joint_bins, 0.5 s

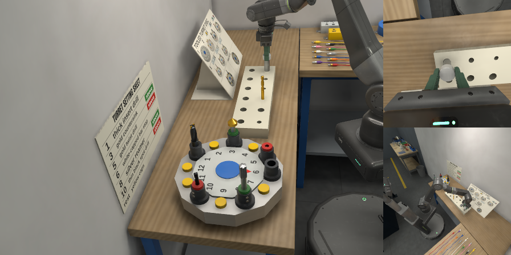R joints 58 43 68 0 69 -35, 309 -526 122, 0 0 -100, 39 92 0, 35. Torso joints 454. Base. Camera 781 919 895, -5 -80 -60, -98 16 -13

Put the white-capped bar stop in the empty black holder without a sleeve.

117 98 124 133 165 138 47 128 128 128 128
